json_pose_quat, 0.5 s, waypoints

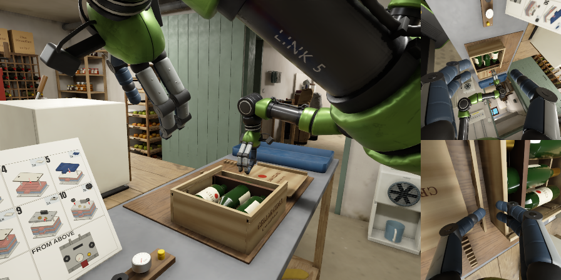R 438 -415 104, 19 43 -88, 48 75 46, 18, tips 0 -18 145, 12 17 146, -12 17 147. L 615 116 371, -3 -60 -80, 76 -53 38, 70, tips 0 44 145, 12 -43 147, -12 -43 147. Base. Camera 509 452 408, 7 -97 -23, -100 -7 2
{"right": {"position": [0.438, -0.415, 0.104], "rotation": [0.033, 0.265, 0.934, 0.238], "gripper": 0.018, "thumb": [0.000, -0.018, 0.145], "index": [0.012, 0.017, 0.146], "middle": [-0.012, 0.017, 0.147]}, "left": {"position": [0.615, 0.116, 0.371], "rotation": [0.284, 0.863, 0.393, -0.145], "gripper": 0.070, "thumb": [0.000, 0.044, 0.145], "index": [0.012, -0.043, 0.147], "middle": [-0.012, -0.043, 0.147]}, "base": [0.000, 0.000, 0.000]}

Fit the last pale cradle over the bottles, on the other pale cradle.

{"right": {"position": [0.438, -0.415, 0.052], "rotation": [0.033, 0.265, 0.936, 0.231], "thumb": [0.000, -0.018, 0.146]}, "left": {"rotation": [0.283, 0.863, 0.393, -0.145], "thumb": [0.000, 0.043, 0.146], "index": [0.012, -0.044, 0.147], "middle": [-0.012, -0.044, 0.147]}}
